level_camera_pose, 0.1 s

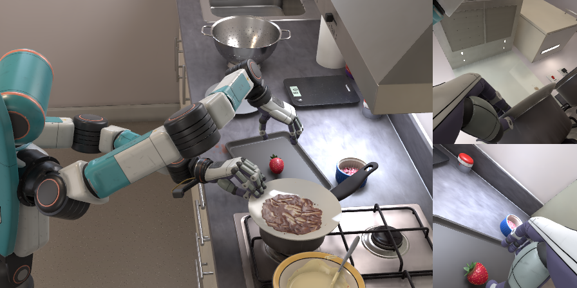R 198 1122 1579, 0 100 0, 100 0 2, 58, tips 15 11 122, 21 84 123, 4 84 123, -13 84 119, -27 85 105. L 123 1126 1336, 78 44 -44, -39 90 21, 0, tips 15 -43 121, 21 -57 122, 4 -57 122, -12 -59 120, -28 -66 107. Camera 1243, 2 59 81, 100 -3 0
R549780645500600500600500502058t500500500i500500500m500500500r500500500l500500500 L531782584578544456461590521000t500500500i500500500m500500500r500500500l500500500

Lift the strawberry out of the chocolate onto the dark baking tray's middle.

R549781645i500499500 Lt501487494i499507498m500504499r500501500
